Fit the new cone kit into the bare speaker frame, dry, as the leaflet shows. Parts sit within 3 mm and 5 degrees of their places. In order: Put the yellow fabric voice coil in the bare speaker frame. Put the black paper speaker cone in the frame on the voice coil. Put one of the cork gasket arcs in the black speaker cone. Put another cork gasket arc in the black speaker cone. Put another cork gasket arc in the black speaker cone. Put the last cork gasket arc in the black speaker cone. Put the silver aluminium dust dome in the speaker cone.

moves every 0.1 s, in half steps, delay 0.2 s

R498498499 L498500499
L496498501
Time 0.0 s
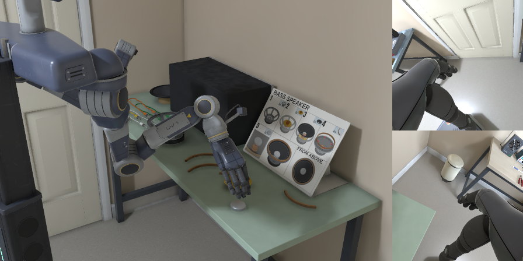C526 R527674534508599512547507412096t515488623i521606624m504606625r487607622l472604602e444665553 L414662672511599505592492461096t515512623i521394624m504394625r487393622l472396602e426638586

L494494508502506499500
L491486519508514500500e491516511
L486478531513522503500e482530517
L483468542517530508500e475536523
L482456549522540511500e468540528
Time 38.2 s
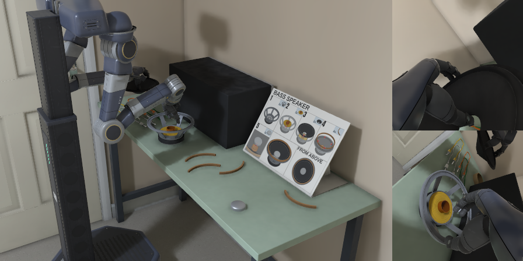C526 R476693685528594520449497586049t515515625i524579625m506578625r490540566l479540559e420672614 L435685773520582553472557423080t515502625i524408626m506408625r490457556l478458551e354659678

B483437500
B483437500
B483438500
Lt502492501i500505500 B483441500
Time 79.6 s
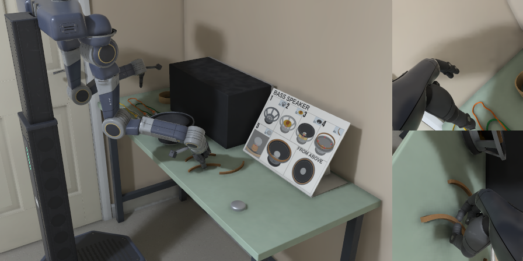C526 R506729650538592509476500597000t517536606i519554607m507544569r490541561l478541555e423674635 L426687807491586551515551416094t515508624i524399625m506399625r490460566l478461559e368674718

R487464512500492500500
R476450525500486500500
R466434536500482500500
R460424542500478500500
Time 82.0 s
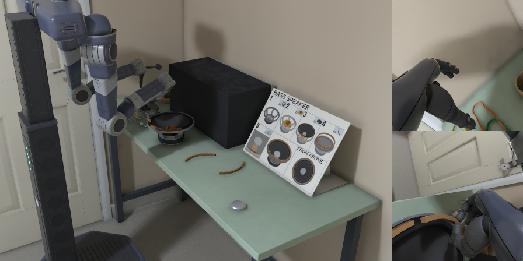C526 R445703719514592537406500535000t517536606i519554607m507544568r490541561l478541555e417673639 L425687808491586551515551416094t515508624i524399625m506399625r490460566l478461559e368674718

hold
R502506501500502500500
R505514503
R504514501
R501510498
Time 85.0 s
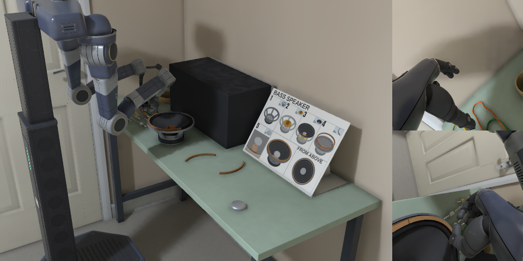C526 R446697719514592537407500536003t517534606i518560608m507543574r490540566l479539560e418673640 L425687808491586551515551416094t515508624i524399625m506399625r490460566l478461559e368674718

hold
R513486486500506500500t500495500i499504500
R531478471500514500500
R551488453500522500500
R566504440500526500500i500501500
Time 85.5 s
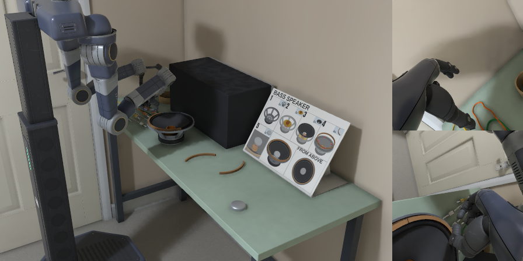C526 R448695717515592536408500539006t517532606i518562608m507543574r490540566l478539560e418673640 L425687808491586551515551416094t515508624i524399625m506399625r490460566l478461559e368674718

R575510433500530500500
R579510432500532500500
R577510433501530498500e499500496
R577512433499530498500
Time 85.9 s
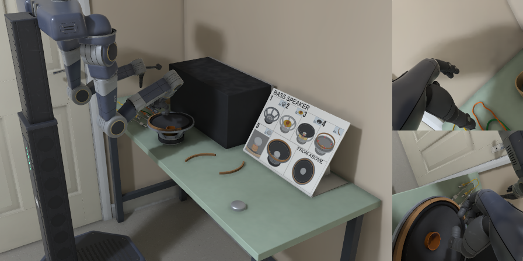C526 R464696704522592532418500557009t517530606i518564608m507543574r490540566l478539560e418674635 L425687808491586551515551416094t515508624i524399625m506399625r490460566l478461559e368674718

R575512433499532498500
R577512433499532498500
R577512433500532500500
R575516435500532500500
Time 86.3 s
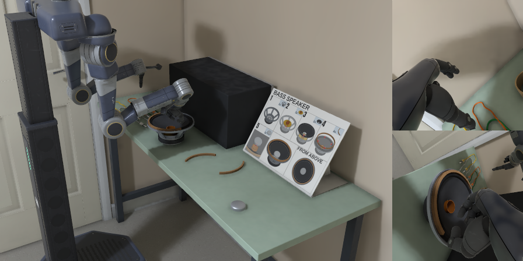C526 R482699689530592526434500575009t517530606i518564608m507543574r490540566l478539560e419674636 L425687808491586551515551416094t515508624i524399625m506399625r490460566l478461559e368674718

R569534441499534498500
R557554451499534498500
R535570468499528498500
R516574483499524498500
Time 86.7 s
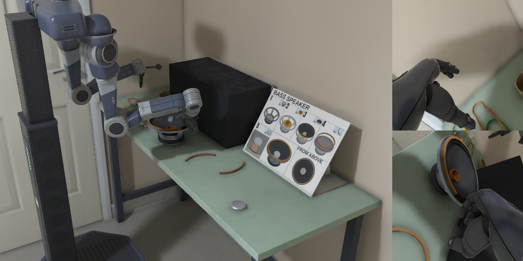C526 R498705675536592518455500590009t517530606i518564608m507543574r490540566l478539560e422673637 L426687808491586551515551416094t515508624i524399625m506399625r490460566l478461559e368674718

R503562495499518498500
R498544499499510498500
R498522501
R498506501
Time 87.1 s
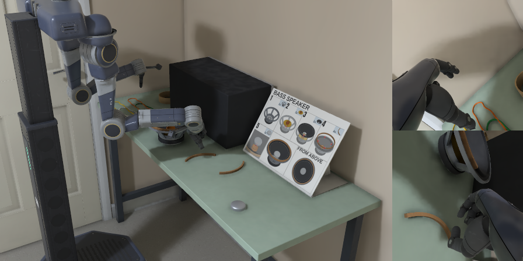C526 R502720672538592512471500596009t517530606i518564608m507543574r490540566l478539560e419674633 L425687807491586551515551416094t515508624i524399625m506399625r490460566l478461559e368674718

hold
hold
R498512501502502499500
R498526501
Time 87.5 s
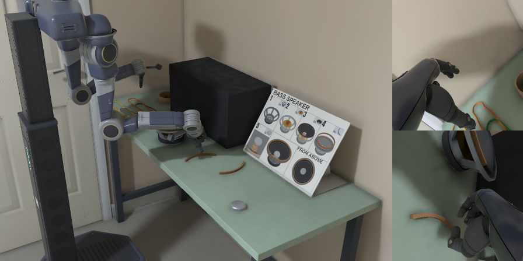C526 R502722672539591511471500596009t517530606i518564608m507543574r490540566l478539560e418674633 L426687807491586551515551416094t515508624i524399625m506399625r490460566l478461559e368674718

R498526499
R499520498
R499518498
R498514499
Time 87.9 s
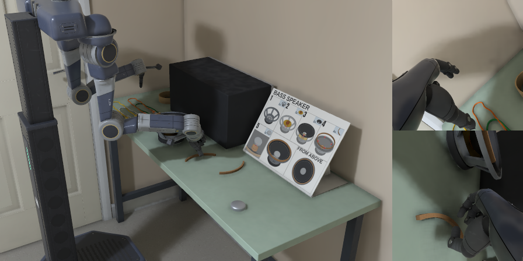C526 R502727672539591512472500596009t517530606i518564608m507543574r490540566l478539560e418674632 L426687807491586551515551416094t515508624i524399625m506399625r490460566l478461559e368674718

R498506499
R498502499
hold
hold
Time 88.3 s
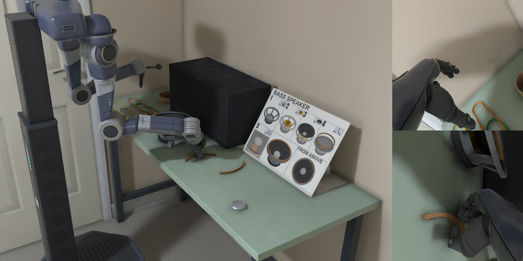C526 R502730672539591512472500596009t517530606i518564608m507543574r490540566l478539560e418674632 L426687807491586551515551416094t515508624i524399625m506399625r490460566l478461559e368674718

Rt500504500i500496500
Ri500495500
Rt500504500
Rt500503500i500495500
Ri500495500
Rt500502500i501495500
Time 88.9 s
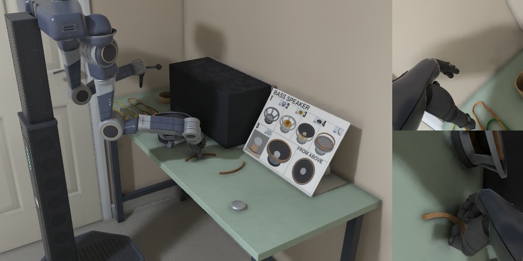C526 R502729672539591512472500596003t517534606i518559608m507543574r490540566l478539560e418674632 L426687807491586551515551416094t515508624i524399625m506399625r490460566l478461559e368674718

Rt500502500i501495500
Rt500501500i500499500
Rt500500499i500498499m500500499r500500499l501500499
Rt500501498i500498498m500500497r500500497l501500497
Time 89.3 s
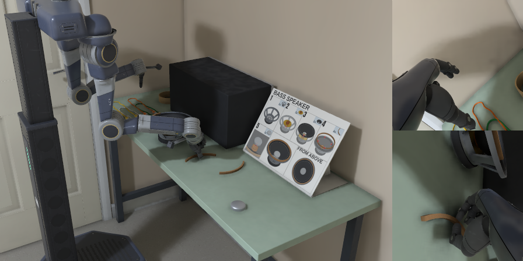C526 R502729672539591512472500596000t517535607i519554608m507543574r490540566l478539560e418674632 L425687808491586551515551416094t515508624i524399625m506399625r490460566l478461559e368674718

Rt501503498i501496498
Rm500500497r500500497l500500497
Rt500502500i500498500m500500497r500500497l500501498
Rt500502500r500501498
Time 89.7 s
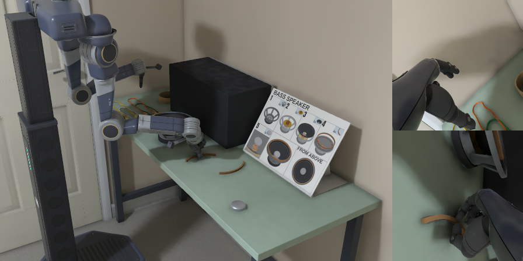C526 R502730672539591512472500596000t517535605i519554607m507543572r490540563l479539557e418674632 L426687807491586551515551416094t515508624i524399625m506399625r490460566l478461559e368674718

Rm500501498l500501499
L498500499500502500500
R500496500 L498500494499516502500
R500492500 L497502488497528505500
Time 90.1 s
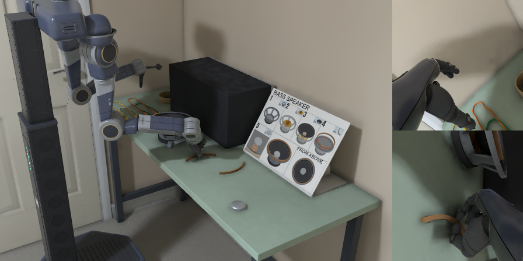C526 R502729672539591512472500596000t517535606i519553608m507544569r490540561l479540555e418674632 L426687807491586551515551416094t515508624i524399625m506399625r490460566l478461559e368674718

R498486501 L496502487498534507500
R498478499 L496500487498536507500
R498462499499502498500 L498500486498536507500
R498444501500508500500 L499502488500534506500
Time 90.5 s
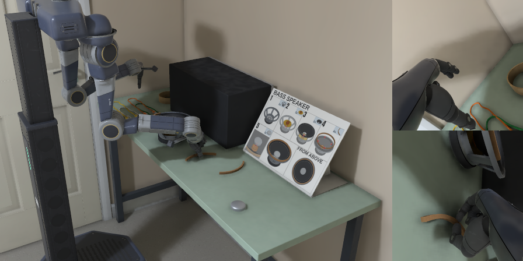C526 R502727672539591512472500596000t517535606i519554608m507544568r490541561l479540555e418674632 L426688805498587550494550413094t515508624i524399625m506399625r490460566l478461559e360675712

R498424501500512500500 L497502488499534504500
R499410502500514500500e495498505 L499502488497536505500
R495406512500516500500 L499500488500536506500
R489410528500518500500 L496502487500534506500
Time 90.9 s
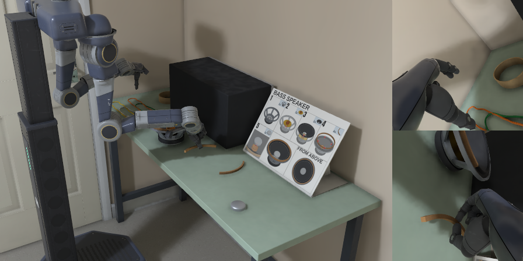C526 R502713672540591509478500598000t517535606i519554608m507544568r490541561l479540555e416674631 L426688803507588548469548418094t515508624i524399625m506399625r490460566l478461559e354674707

R480430553500522500500 L497502488500534506500
R470454577500524500500 L499502488500536506500
R464480589500522500500 L499502488500536508500
R464498593502522499500 L499502488500536508500
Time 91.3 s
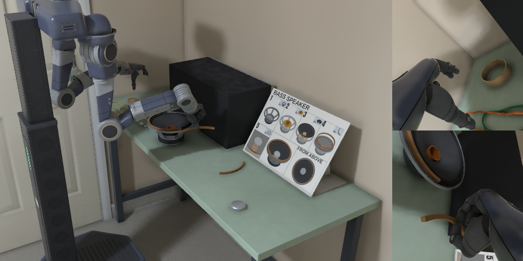C526 R499696681541591502494500600000t517535606i519554608m507544568r490541561l479540555e415674631 L426689800515588545446545429094t515508624i524399625m506399625r490460566l478461559e352673703

R462506596502520499500 L498502486502536506500
R462508594500520500500 L498500486502536506500
R462508594500520500500 L498502486502536506500
R464508593502520499500e497492549 L501502487502536506500
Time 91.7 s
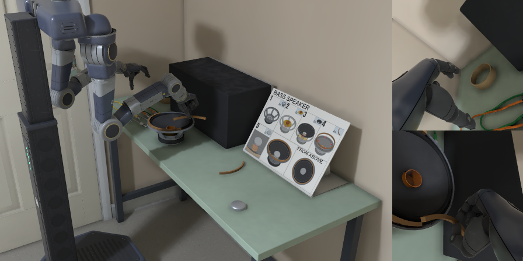C526 R491696702541591496510500600000t517535606i519554608m507544568r490541561l479540555e415674633 L426689797522589540426542447094t515508624i524399625m506399625r490460566l478461559e352673703

R464508593502520499500 L501502487502536506500
R463508589500518500500 L501500487504536505500
R468506579500516500500 L499500488504536507500
R475508565502514499500 L499500488504534507500
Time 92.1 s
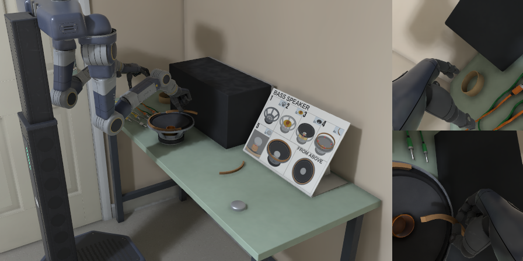C526 R483698723540591489525500597000t517535606i519554608m507544568r490541561l479540555e414672645 L426690795528590534413539470094t515508624i524399625m506399625r490460566l478461559e356674706

R484516540502510499500 L500500485504534505500
R492522517 L500502485504536505500
R497516503 L500500485504536507500
R499506496500500500500 L501500487504534507500
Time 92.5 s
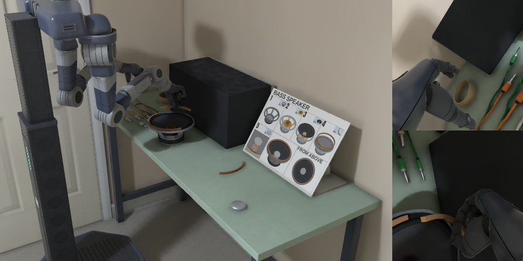C526 R478701735539591486534500594000t517535606i519554608m507544568r490541561l479540555e413669651 L427691792533590529406535496094t515508624i524399625m506399625r490460566l478461559e363675711

L499500488504534505500
L499500488503532503500
L500500492503520503500
hold
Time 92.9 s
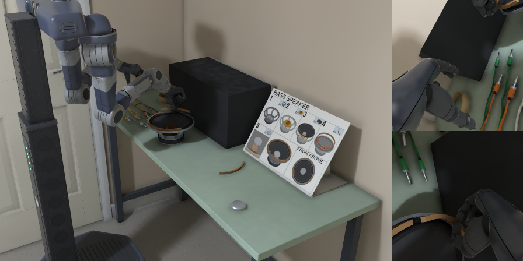C526 R478702735539591486534500594000t517535606i519554608m507544568r490541561l479540555e413669651 L427691789536591523408531522094t515508624i524399625m506399625r490460566l478461559e369674718

hold
hold
hold
L501498496
hold
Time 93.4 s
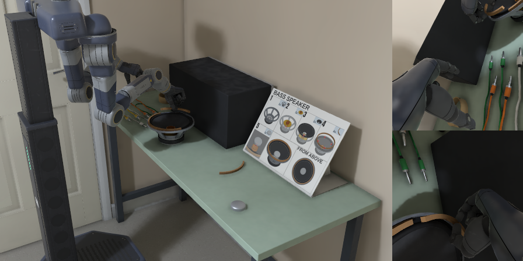C526 R478702735539591486534500594000t517535606i519554608m507544568r490541561l479540555e413669651 L427691789536591521409529528094t515508624i524399625m506399625r490460566l478461559e369674719

hold
hold
R500504494
R500510494502502499500
R500512494
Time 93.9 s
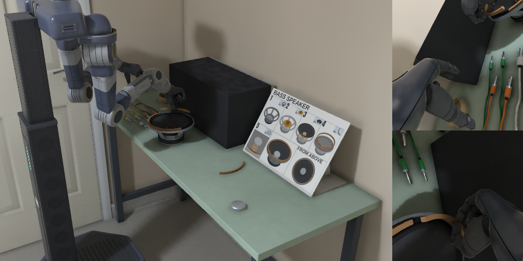C526 R478703735539591486534500594000t517535606i519554608m507544568r490541561l479540555e413669651 L427691789536591521409529528094t515508624i524399625m506399625r490460566l478461559e369674718

R499508496
R499506498
R499504498
hold
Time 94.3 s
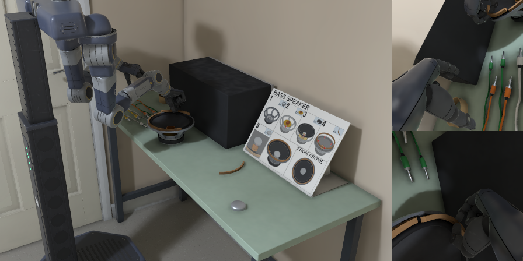C526 R478705735539591486534500594000t517535606i519554608m507544568r490541561l479540555e413670650 L427691789536591521409529528094t515508624i524399625m506399625r490460566l478461559e369674718

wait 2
Rt501501500
Rt500501500i500499500
Rt500499500i500501500
Rt500498500i500502500
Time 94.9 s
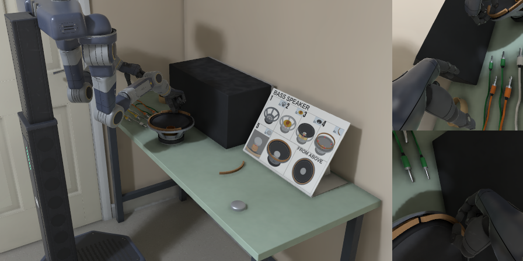C526 R478706735539591486534500594000t518535606i519554608m507544568r490541561l479540555e413670650 L427691789536591521409529528094t515508624i524399625m506399625r490460566l478461559e369674718

Rt500496501i500503500
Rt500497500
Rt500500499i499504500m500500502r500500502l500500502
Rt500503499i499503499m500499504l500499502
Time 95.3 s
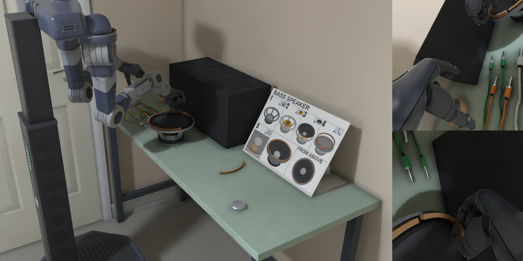C526 R478706735539591486534500594004t517532607i519556609m507544568r490541561l479540555e413670650 L427691789536591521409529528094t515508624i524399625m506399625r490460566l478461559e369674718

Rm500499505r500500502l500499503
Rr500500502
R498496499r500500502
Rr500500502l501500502
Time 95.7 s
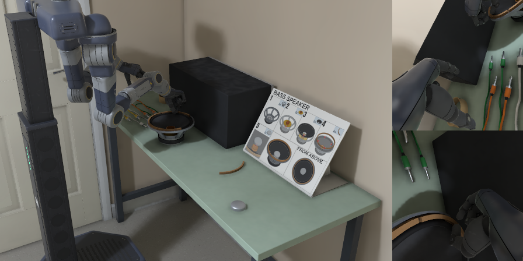C526 R478706735539591486534500594003t517534606i518559608m507543573r490540563l478539558e413670650 L427691789536591521409529528094t515508624i524399625m506399625r490460566l478461559e369674718

R499496498m499500501
R499494496
R499492496
R499486498
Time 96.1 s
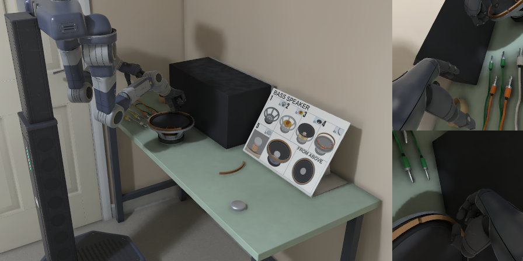C526 R478705735539591486534500594002t518534606i518560608m506543574r490540566l479539560e413670650 L427691789536591521409529528094t515508624i524399625m506399625r490460566l478461559e369674718

R499478498
R499468498
R499462498
R499474496
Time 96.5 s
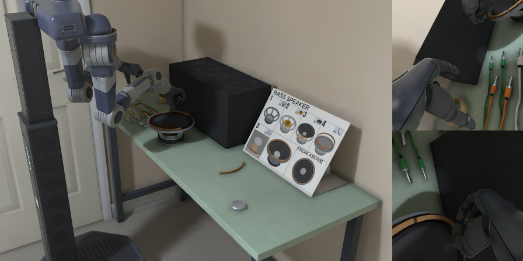C526 R478701735539591486534500594002t518534606i518560608m506543574r490540566l479539560e413669651 L427691789536591521409529528094t515508624i524399625m506399625r490460566l478461559e369674718

hold
hold
hold
R508486475501506502500t500495500i499504500
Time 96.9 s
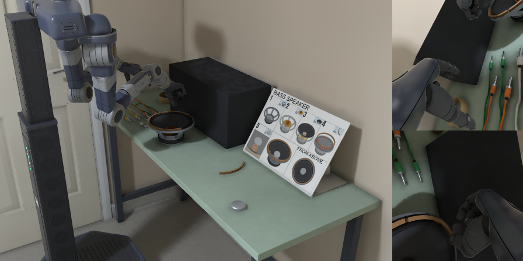C526 R478697735539591486534500594002t518534606i518560608m506543574r490540566l479539560e413669652 L427691789536591521409529528094t515508624i524399625m506399625r490460566l478461559e369674718

R515476450503514503500
R514486438508524506500
R508500433510530507500e488512464
R506506432511532509500i500501500
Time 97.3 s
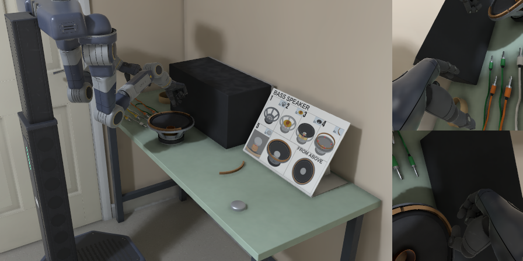C526 R480694726535593485544498590009t517530606i518563608m506543574r490540566l479539560e413671647 L427691789536591521409529528094t515508624i524399625m506399625r490460566l478461559e369674718

R504508432509534510500 L499500498
R504510432508534508500
R504508432510534507500
R504508432511534509500
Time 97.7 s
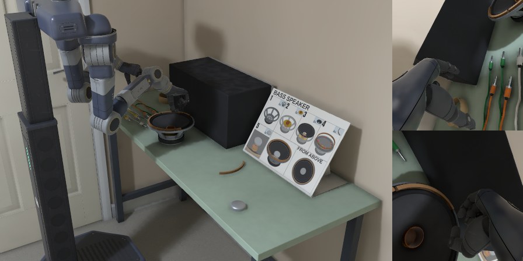C526 R481696711524596485566495575009t518530606i518564608m506543574r490540566l479539560e412673637 L427691789536591521409529528094t515508624i524399625m506399625r490460566l478461559e369674718

R504508432509534510500
R504508432509534510500
R506510432509534510500 L499498498
R510510433510532507500
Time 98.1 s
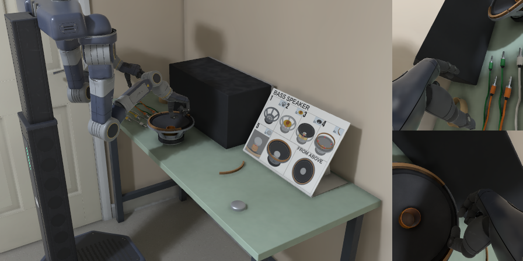C526 R482698697514598488583495555010t518530606i518564608m506543574r490540566l479539560e412675626 L427691789536591521409529528094t515508624i524399625m506399625r490460566l478461559e369674718

R513508436510532507500
R518508439510534506500
R522510444511534503500
R529510446511534503500
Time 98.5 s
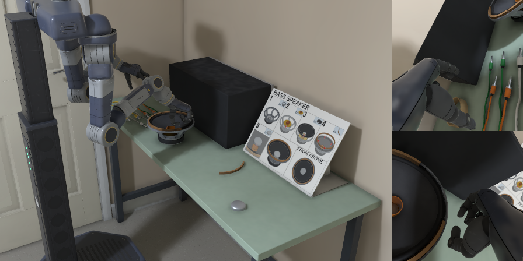C526 R485701683506600494595497531010t518530606i518564608m506543574r490540566l479539560e413674617 L427691788536591521409529528094t515508624i524399625m506399625r490460566l478461559e369674718

R534508451513534503500
R539508454513534501500
R546510458512534499500
R550510463512532497500
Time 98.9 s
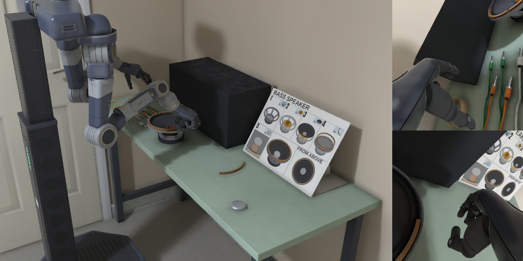C526 R492703672503600502600497505010t518530606i518564608m506543574r490540566l479539560e412674614 L427691788536591521409529528094t515508624i524399625m506399625r490460566l478461559e369674718

R552508465512532497500
R554508464513534496500
R554508464513534494500
R555508466513534494500
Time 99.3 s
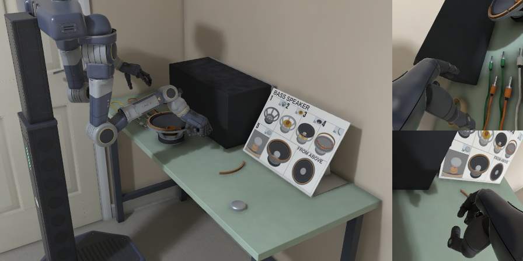C526 R505705665507599511598496479010t518530606i518564608m506543574r490540566l479539560e411675621 L427691789536591521409529528094t515508624i524399625m506399625r490460566l478461559e369674718

R555508466513534494500e508498560
R555508466513534494500
R553510467511532495500
R552512465511534495500
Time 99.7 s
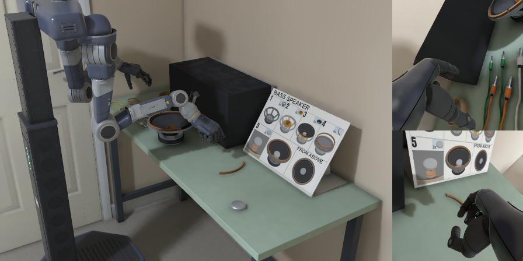C526 R518707658514597519589496454010t518530606i518564608m506543574r490540566l479539560e414674634 L427691788536591521409529528094t515508624i524399625m506399625r490460566l478461559e369674718

R552514465513534494500
R549520461513534494500
R545530459510534493500
R540540458510532491500
